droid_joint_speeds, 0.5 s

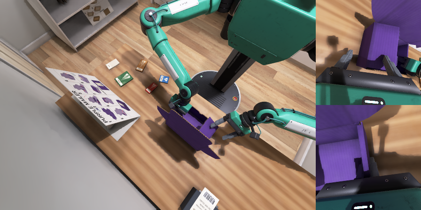R joints 86 31 -105 103 -121 70 -98, 626 -107 842, 39 -1 -92, -1 -100 0, 9. L joints 80 51 -93 125 41 -57 97, 578 128 924, 61 -33 -72, 1 -91 42, 84. Torso joints 604. Base. Camera 864 -19 1628, -26 -23 -94, -65 76 -1

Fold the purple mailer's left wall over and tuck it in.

[0.00, 0.00, 0.00, 0.00, 0.00, 0.00, 0.00, 1.00, 0.01, -0.20, -0.05, -0.13, -0.05, -0.07, 0.05, 0.49, 0.000, 0.000, 0.000, 0.000]
